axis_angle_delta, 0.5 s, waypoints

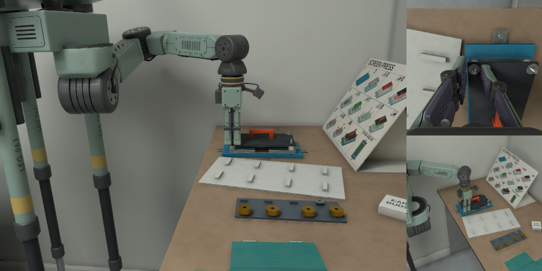R 506 239 58, 0 0 -100, -22 98 0, 23. Base. Camera 762 -627 339, -36 89 -29, 93 36 -4

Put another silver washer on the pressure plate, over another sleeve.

position: 0.4 -0.3 2.1; rotation: -0.30 0.48 0.82 0.3; gripper: 2.5
base: 0.0 0.0 0.0
